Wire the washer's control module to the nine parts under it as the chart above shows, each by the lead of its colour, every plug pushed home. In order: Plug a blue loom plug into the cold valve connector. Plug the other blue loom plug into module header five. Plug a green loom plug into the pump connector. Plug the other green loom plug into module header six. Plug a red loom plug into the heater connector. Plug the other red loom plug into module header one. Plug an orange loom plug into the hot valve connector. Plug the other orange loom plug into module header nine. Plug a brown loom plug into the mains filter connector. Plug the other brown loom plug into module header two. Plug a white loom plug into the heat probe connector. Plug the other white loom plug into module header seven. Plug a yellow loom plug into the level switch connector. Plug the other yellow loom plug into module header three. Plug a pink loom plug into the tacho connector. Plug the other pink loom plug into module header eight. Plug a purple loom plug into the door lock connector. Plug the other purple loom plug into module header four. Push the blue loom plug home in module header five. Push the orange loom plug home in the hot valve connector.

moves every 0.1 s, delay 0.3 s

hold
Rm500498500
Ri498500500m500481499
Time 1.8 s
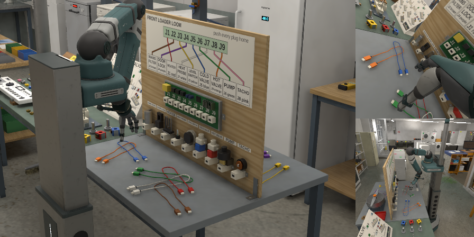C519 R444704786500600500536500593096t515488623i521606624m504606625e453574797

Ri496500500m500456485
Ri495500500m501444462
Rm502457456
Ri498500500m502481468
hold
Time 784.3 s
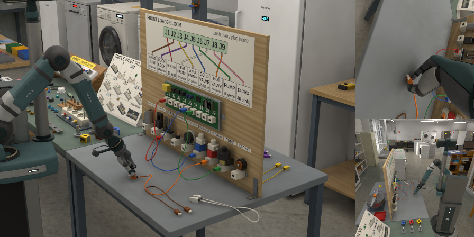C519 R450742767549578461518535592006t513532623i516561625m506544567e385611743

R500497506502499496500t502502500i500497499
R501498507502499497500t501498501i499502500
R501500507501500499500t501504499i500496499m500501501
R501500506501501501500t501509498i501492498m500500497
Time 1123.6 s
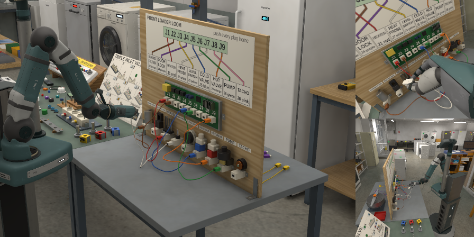C519 R448686809519539590598501479004t515533624i516560625m507545563e375592738

hold
hold
B498500498
B493500491
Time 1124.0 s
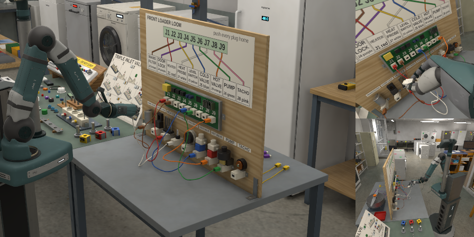C519 R450684807521539590597500478004t515533624i516560625m507545563e374592737

R499500500500500500500 B486500481
B478501471
R500500500 B471501462
B464501455
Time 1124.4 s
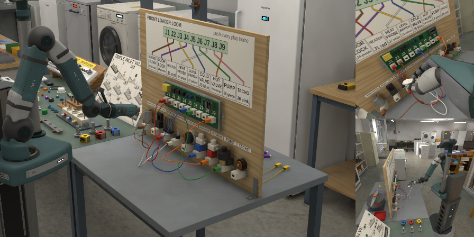C519 R450684806522539590597500476004t515533624i516560625m507545563e373592737

B458502448
B453502439
R500499499 B449503433
B445504428
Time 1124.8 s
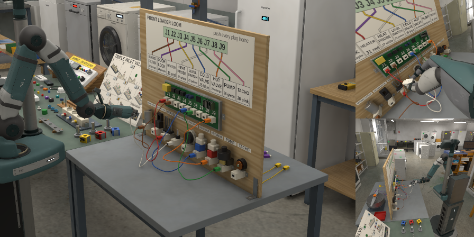C519 R448684800533539586593500464004t515533624i516560625m507545563e365592740

B441504423
R499500500500500500500 B440504423
B439504421
B439505419
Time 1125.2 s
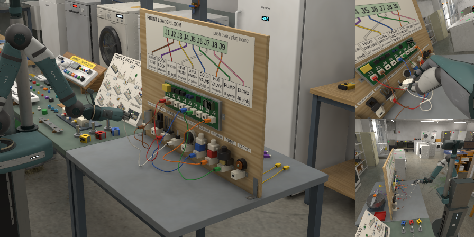C519 R444684791548539578585500447004t515533624i516560625m507545563e350592749

B440505421
B442504425
B445504430
B448504432
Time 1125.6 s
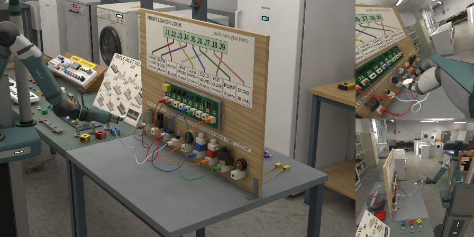C519 R435684779568539562567500426004t515533624i516560625m507545563e334592763

B453503439
B458503447
B464502454
R501500500 B470502463
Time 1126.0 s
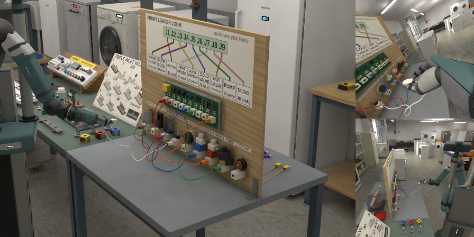C519 R427684773579539548552500415004t515533624i516560625m507545563e324592778

B477502472
B485501481
B493501491
R500500500
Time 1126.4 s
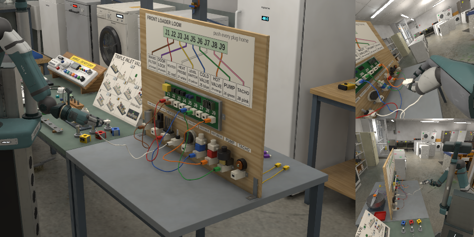C519 R420684770585539536539500408004t515533624i516560625m507545563e319592790

hold
hold
hold
hold
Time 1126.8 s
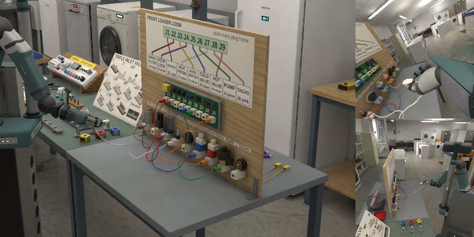C519 R419684770586539534537500407004t515533624i516560625m507545563e318592793

hold
hold
hold
R513498499501500500500 B500500500
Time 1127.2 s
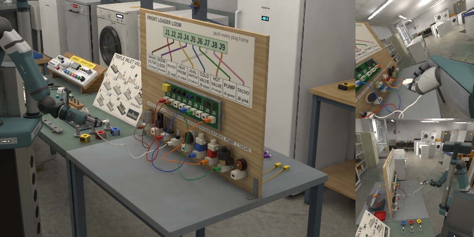C519 R418684770586539534536500407004t515533624i516560625m507545563e318592793

R528497497501499499500
R539497496501499499500
R546496495502499499500
R548495495502499500500
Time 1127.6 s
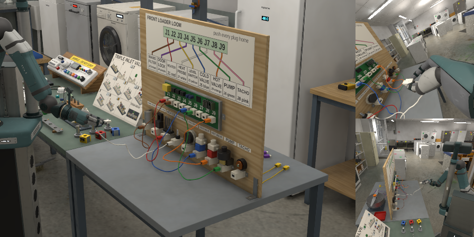C519 R422684769586538534537501407004t515533624i516560625m507545563e319592793

R548494496502499500500
R549494496502499499500
R549495496502499499500
R549495497502499499500
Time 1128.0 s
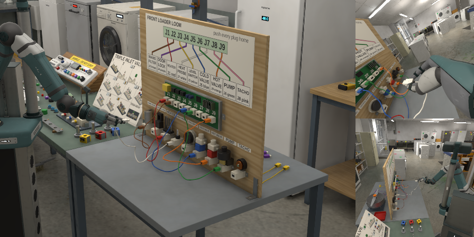C519 R440682768586537536538502408004t515533624i516560625m507545563e329597791

R548495497502499499500t503517495i502485495
R548496499502499499500
R549498503502499499500
R548501509501498499500
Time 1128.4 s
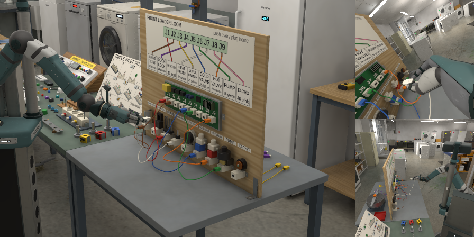C519 R461680767585535539540505408004t515533624i516560625m507545563e340605789

R545504514500497499500
R543506519500496499500
R542508521500496500500
R539508522500496500500t501516494
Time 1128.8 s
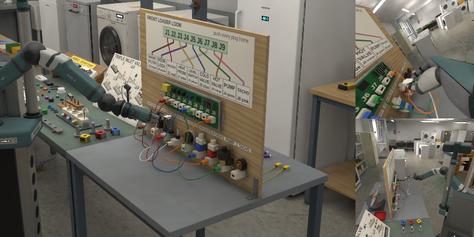C519 R485680769584533543543507410004t516534625i516561626m507545563e352616788

R533506520500497500500
R523503515500498499500
R513502509500499499500
R505501504
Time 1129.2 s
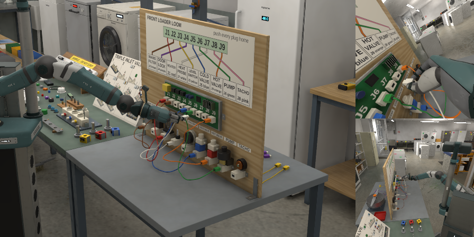C519 R503683778582533548548507413004t516534625i516561626m507545563e363631790

R501500501500500500500
hold
hold
R500499497497500498500
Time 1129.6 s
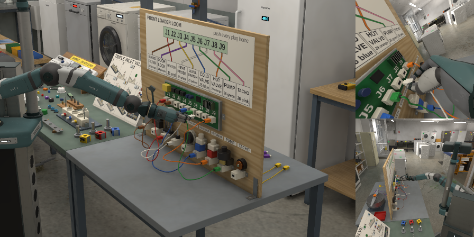C519 R508684782581532549550507414004t516534624i516561626m507545563e367639792

R500499494495499497500
R501500493496500498500
R503500494
R505499498
R506499501
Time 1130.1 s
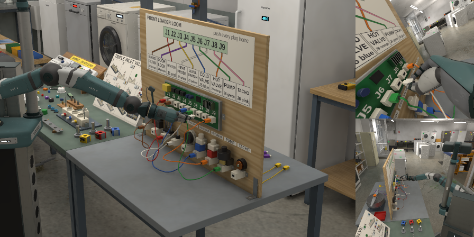C519 R508683781581532548550502414004t516534624i516561626m507545563e367639791

R506500504
R505500505500499500500
R501500505t500516495i503484494
R497499505
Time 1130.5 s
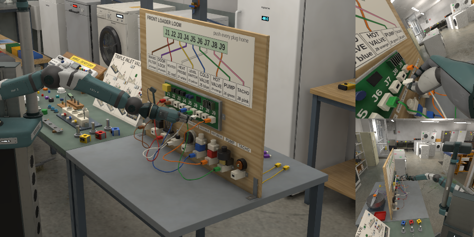C519 R510683779581533548550501414004t516534624i516561626m507545563e369642791

R495499505
R496500505500499500500
hold
hold
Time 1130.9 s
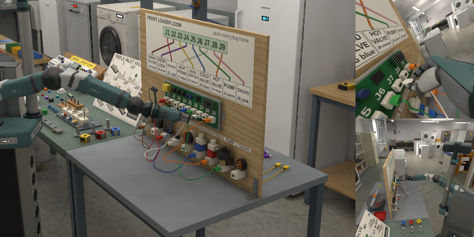C519 R511684781581533549551501414004t515534624i516561626m507545563e369643791

R499499501
hold
hold
R501500500504501502500
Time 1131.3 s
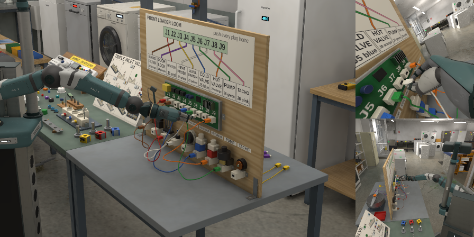C519 R510683783581533549552501414004t514533624i516560625m507545563e369642792

R501500499507502505500
R500499500505502504500
R500499500502501501500
R502499501
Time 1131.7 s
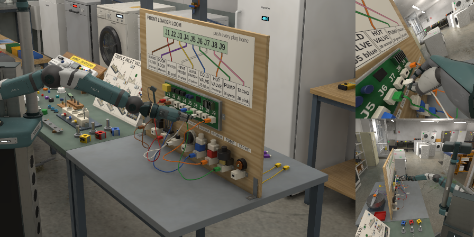C519 R510683783581532549551504414004t514533624i516560625m507545563e368642792

R503500502500500500500t503517495
R503500503
R503500503500500499500
R503499502503501495500
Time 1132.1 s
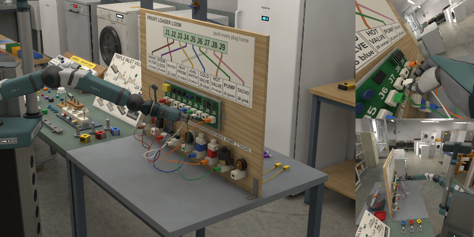C519 R510683783580533550550509414004t514533624i516560625m507545563e369642792

R502498502507502492500
R501499502508502490500
R501500502508502490500
R501501501505501493500
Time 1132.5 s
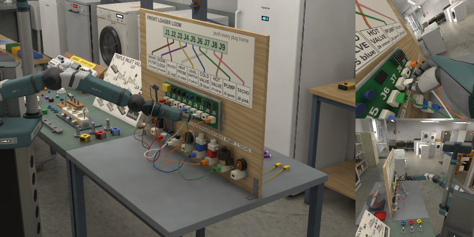C519 R512683784581529550550510414004t514533625i516560625m507545563e369644792

R502500501
hold
hold
hold
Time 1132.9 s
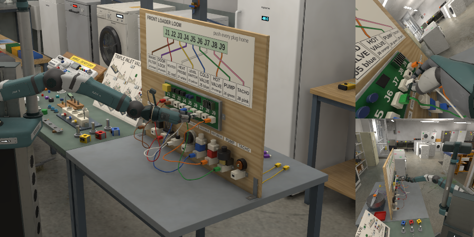C519 R512682784585514551549512414004t514533625i517560625m507545563e370646793

hold
hold
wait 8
Rt503521492i503479492
R501500501499500499500t503523491i503478491
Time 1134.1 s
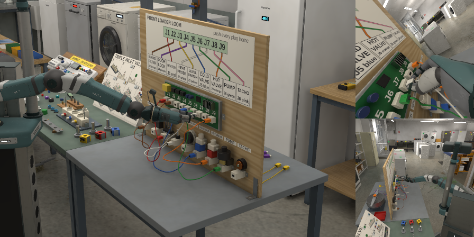C519 R512682785585513551549512414004t514533625i517560625m507545563e370646793

R502500501
R502500501498500499500
R502500502498500499500
R502500502498500499500
R502500502499500499500
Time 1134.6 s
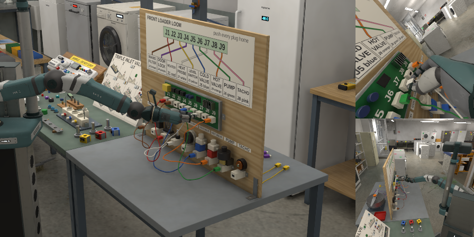C519 R513682785585513551550511414004t513534624i516560625m507545563e370647793

R502500501
hold
hold
hold
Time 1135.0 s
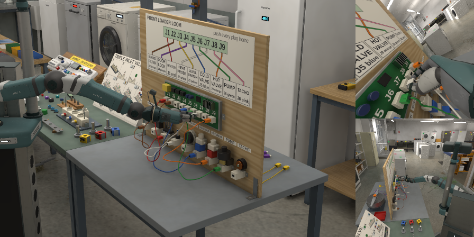C519 R513682785585513551550508414004t513534624i516560625m507545563e371648793

hold
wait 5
R501501501499500499500
R501501501498500499500t506532485i506468484
R502501502498500499500t507538480i508463479
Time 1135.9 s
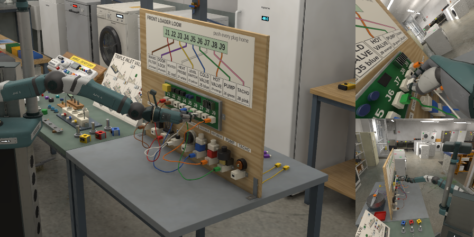C519 R513682785585513551550508414004t513534624i516560625m507545563e371648793

R503501502498500499500t507539480i508462479
R503501502499500499500
R504501503499500499500i508462478
R503501503
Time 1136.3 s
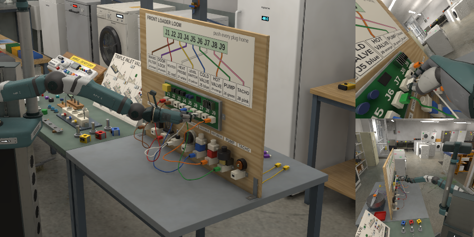C519 R513682785585513551551505414003t513534624i516560625m507545563e371649793

R503501503
R504501504
R505502504499499500500
hold
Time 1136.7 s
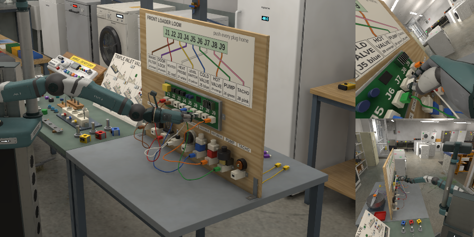C519 R514683786585513551551503414003t514534624i516560625m507545563e371651793

R504502503500500500500
R505502504
hold
hold
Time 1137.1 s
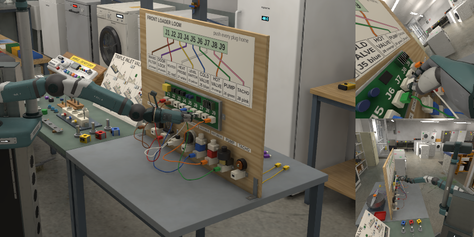C519 R514683786585513551551503414003t514534624i516560625m507545563e372651793

R503502503t506537481i507464480
R502502501t505531486i506469485
R501502500t505527489i505473488
R500502499t504526490i504474489
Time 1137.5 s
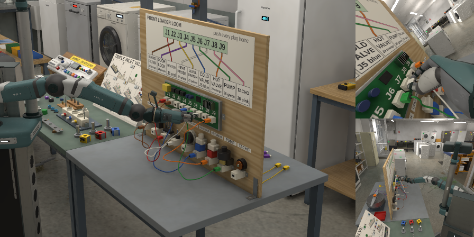C519 R514683786585512551551503414003t514534624i516560625m507545563e372651793

R500502500500500500500t503518494i503481493m500500502
Rt502505498i501495498m500500504
Rt501495500i499504500m500499507
Rt501494500i500505500
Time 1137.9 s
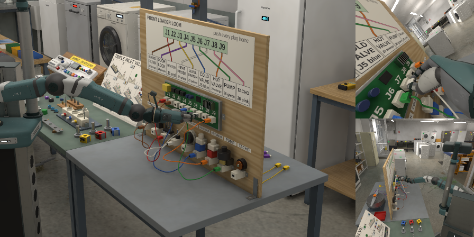C519 R514683786585512551551503414004t514534624i517560626m507545563e371650793

Rt501494500i499505500m499500505
Rm499500505
Rt500498500i499501500m499500506
Rm500501506
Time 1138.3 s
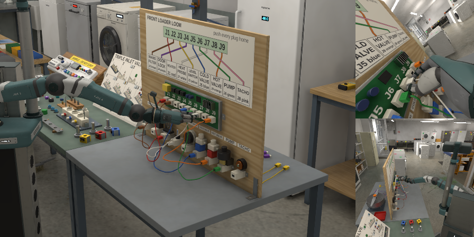C519 R514683786585513551551503414010t515529624i516565626m507544569e371650793

Ri500499500m500501507
hold
R500500500t500498501
hold
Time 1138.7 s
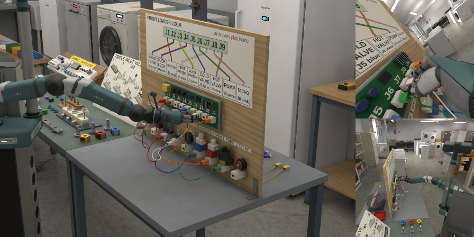C519 R514683786585512551551503414012t515529624i515567626m506543574e371650793

Rm500500502
Rm500501500
R499500499t500498500
R489499493500501500500m500501499
R476497485500502500500t500495500i500504500
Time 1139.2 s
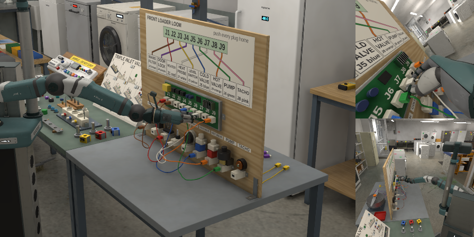C519 R514683786585513551551503414012t515528625i515566626m506543578e371650793

R462495476500504500500t500497500m500500499
R452494470500505500500m500500498
R449491466499506502500
R450486465497506505500m500499498
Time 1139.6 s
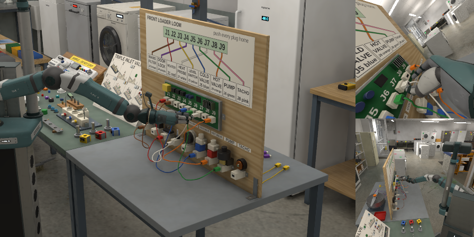C519 R507682781586513549549503413016t515525625i515567626m506544577e369643792

R454483466491504512500
R459483467486502520500
R464483470485500525500
R466484472485498527500
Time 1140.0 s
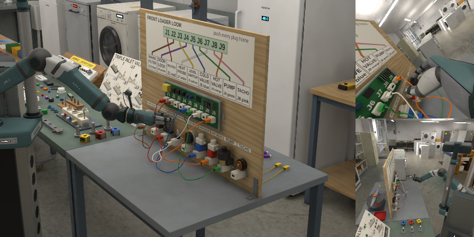C519 R485678766589519541541502409018t515524625i515570626m506544575e357623787

R467485473486496527500
R466485473487494527500
R466485475489492528500
R466485476490490528500
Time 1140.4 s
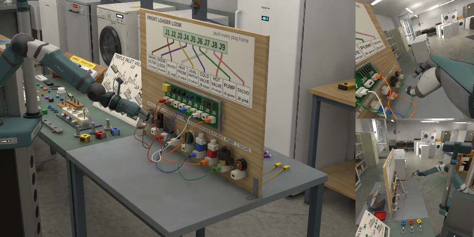C519 R469673753575557533542498409018t515524625i515570626m506543574e342607785

R466486476492489527500
R467487478494488526500
R472490482496489522500
R479492487498491517500
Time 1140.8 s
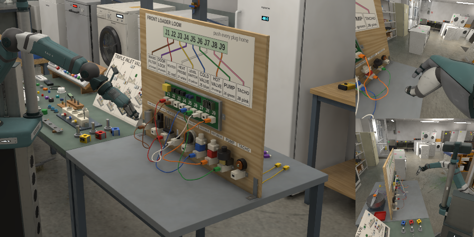C519 R453668743541586529554503416018t515524625i515570626m506543574e334602784

R488496493499495510500
R496499497
hold
R500500500500500500500
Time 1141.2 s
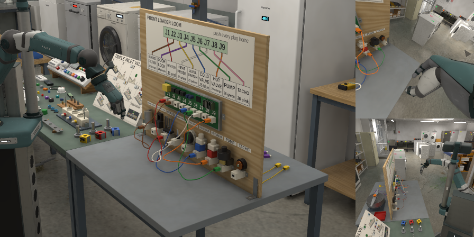C519 R441664737512595529562516423018t515524625i515570626m506543574e334603780

hold
B502500501
B505500503
B508500505
B512500507
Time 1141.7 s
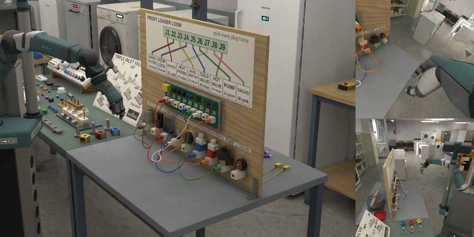C519 R440664736509595529563518424018t515524625i515570626m506543574e335603780

B516500509
B520500512
B523500514
B526500516
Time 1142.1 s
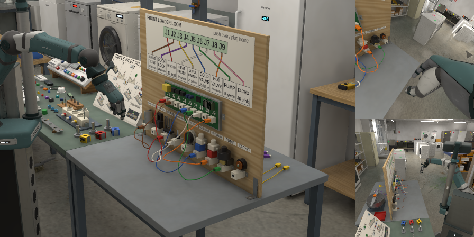C519 R441664735508595529564517425018t515524625i515570626m506543574e335603777

B530500517
B533501519
B537501522
B540501522
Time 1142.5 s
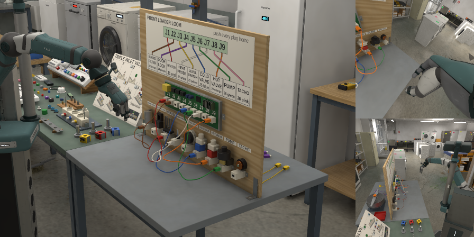C519 R444664731507595530567517428018t515524625i515570626m506543574e337603769

B543501523
B545501526
R500500501 B549501528
B552502530
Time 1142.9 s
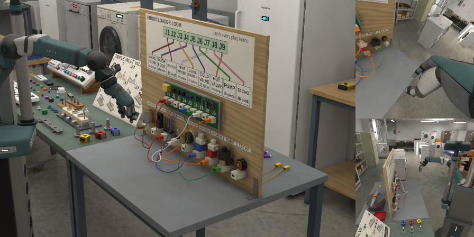C519 R451664725505595530572517433018t515524625i515570626m506543574e341603756

B554502532
B556502532
B559502532
B561502534
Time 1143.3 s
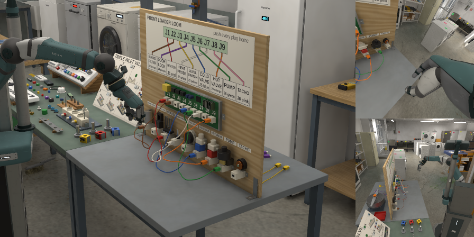C519 R460664718502595531578517440018t515524625i515570626m506543574e347603740

B563502536
B566502537
B568503539
B569503540
